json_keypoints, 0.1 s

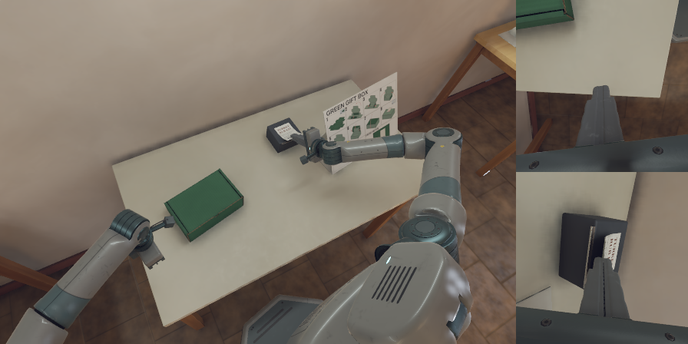R 668 -460 108, 81 -13 -58, 57 -10 82, 0. L 543 249 181, 0 0 -100, -100 0 0, 0. Base. Camera 161 203 1149, 38 -35 -85, -63 -78 4
{"right": {"points": [571.1, -443.6, 177.0, 662.2, -458.7, 99.8, 673.6, -460.7, 116.1]}, "left": {"points": [542.9, 248.7, 300.6, 532.8, 248.9, 180.6, 552.8, 248.9, 180.6]}, "base": [0.0, 0.0, 0.000]}

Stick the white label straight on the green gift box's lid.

{"right": {"points": [580.0, -444.7, 211.0, 670.9, -459.8, 133.4, 682.4, -461.7, 149.9]}, "left": {"points": [542.8, 248.8, 300.5, 532.7, 249.1, 180.5, 552.7, 249.0, 180.5]}}
